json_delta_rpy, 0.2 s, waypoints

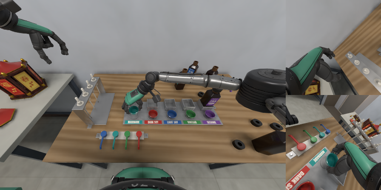R 427 52 70, 0 0 -100, -26 97 0, 44, tips 17 16 124, 24 74 125, 6 75 125, -10 43 56, -22 42 51. L 525 366 333, 0 1 -100, -98 21 0, 67, tips 15 -6 125, 24 -87 125, 6 -88 125, -10 -40 66, -21 -39 60. Base. Head 0 41. Camera 128 0 517, 68 0 -74, 0 -100 0

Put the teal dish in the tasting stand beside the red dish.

{"right": {"position": {"x": 0.2, "y": 0.1, "z": -13.4}, "grip": 0.31, "thumb": {"thumb_x": 0.6, "thumb_y": 12.2, "thumb_z": -1.8}, "index": {"index_x": -0.4, "index_y": -4.8, "index_z": -0.8}, "middle": {"middle_x": 0.6, "middle_y": -6.7, "middle_z": -1.2}, "ring": {"ring_x": -0.1, "ring_y": -0.6, "ring_z": 0.1}, "little": {"little_x": 0.4, "little_y": 0.0, "little_z": 0.0}}, "left": {"position": {"x": 0.1, "y": -0.2, "z": 0.8}, "grip": 0.69, "thumb": {"thumb_x": 0.1, "thumb_y": -0.1, "thumb_z": 0.0}, "index": {"index_x": 0.0, "index_y": -0.2, "index_z": 0.0}, "middle": {"middle_x": 0.0, "middle_y": -0.2, "middle_z": 0.0}, "little": {"little_x": 0.4, "little_y": -0.5, "little_z": -0.3}}}
